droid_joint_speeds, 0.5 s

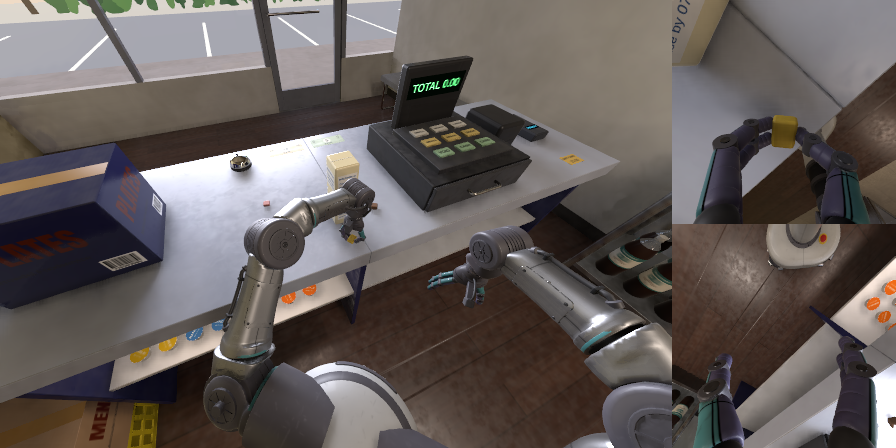R joints 152 20 37 94 -32 -76 -53, 330 -130 99, 0 0 -100, 0 100 0, 83, tips 0 -50 96, 8 49 97, -8 49 97. L joints 128 12 37 64 143 77 -73, 423 134 37, 0 2 -100, -18 -98 -2, 15, tips 0 13 95, 8 -13 96, -8 -13 96. Torso joints 188. Camera 51 29 563, 59 25 -77, 39 -92 0

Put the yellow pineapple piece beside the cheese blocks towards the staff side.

[0.00, 0.00, 0.00, 0.00, 0.00, 0.00, 0.00, 0.00, 0.000, 0.000, 0.000, 0.000, 0.000, 0.000, 0.000, 0.000, 0.000, -0.25, -0.12, 0.03, -0.29, 0.01, 0.01, -0.05, 0.99, 0.000, 0.000, 0.000, 0.000, 0.000, 0.000, 0.000, 0.000, 0.000, 0.000]
